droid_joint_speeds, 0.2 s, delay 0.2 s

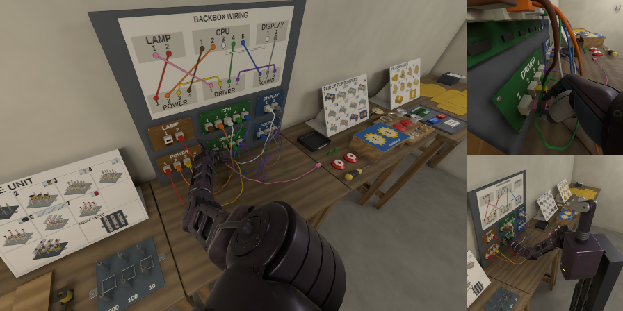R joints 39 14 69 55 -68 -38 106, 429 -644 969, 53 -47 -71, -67 -74 -1, 5, tips 9 28 104, 13 53 105, 6 38 53, -9 36 47, -18 35 42. Torso joints 851. Base. Head -65 43. Camera 84 -77 1578, 31 -66 -68, -90 -43 0

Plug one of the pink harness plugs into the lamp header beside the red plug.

[0.17, 0.10, 0.03, -0.10, 0.06, -0.29, -0.29, 1.00, 0.001, 0.017, -0.012, 0.005, -0.011, -0.009, 0.000, 0.000, 0.000, 0.000, 0.000, 0.000, 0.000, 0.000, 0.000, 0.000, 0.000, 0.000, 0.00, 0.00, 0.00]
